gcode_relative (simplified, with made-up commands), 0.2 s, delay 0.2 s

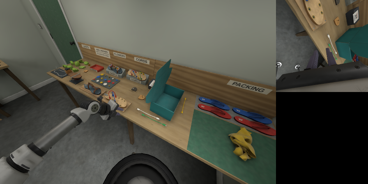R 613 151 148, 46 -42 -78, 56 -55 62, 27. Base. Camera 253 5 663, 74 5 -67, 6 -100 0

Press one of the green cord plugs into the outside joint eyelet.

G91 G1 X-18.7 Y-38.2 Z-15.4 A-7.3 B9.2 C3.4 S26.9
